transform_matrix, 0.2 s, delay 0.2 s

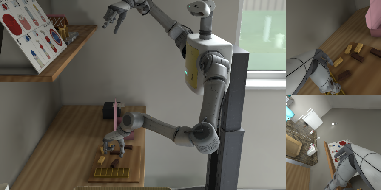R 558 99 1509, 46 14 -87, 53 75 40, 68, tips 9 -6 134, 17 108 136, 7 47 80, -10 44 72. L 581 257 927, -1 0 -100, -89 46 1, 43, tips 12 -11 134, 17 -94 135, 6 -47 81, -11 -43 72. Base. Camera 662 1626 1784, -15 -92 -37, -99 17 -1
right matrix: -0.710 0.530 0.464 0.558 0.649 0.748 0.139 0.099 -0.274 0.400 -0.875 1.509; gripper: 0.068; thumb: 0.009 -0.006 0.134; index: 0.017 0.108 0.136; middle: 0.007 0.047 0.080; ring: -0.010 0.044 0.072
left matrix: -0.464 -0.886 -0.006 0.581 -0.886 0.464 0.002 0.257 0.001 0.006 -1.000 0.927; gripper: 0.043; thumb: 0.012 -0.011 0.134; index: 0.017 -0.094 0.135; middle: 0.006 -0.047 0.081; ring: -0.011 -0.043 0.072
base: 0.000 0.000 0.000

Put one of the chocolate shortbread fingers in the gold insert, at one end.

right matrix: -0.710 0.529 0.465 0.558 0.649 0.748 0.139 0.099 -0.274 0.400 -0.875 1.509; thumb: 0.010 -0.006 0.134; middle: 0.006 0.047 0.080; ring: -0.011 0.043 0.072
left matrix: -0.524 -0.851 0.000 0.581 -0.851 0.524 -0.004 0.245 0.003 -0.002 -1.000 0.914; gripper: 0.021; thumb: 0.014 -0.026 0.134; index: 0.016 -0.077 0.135; ring: -0.011 -0.043 0.073
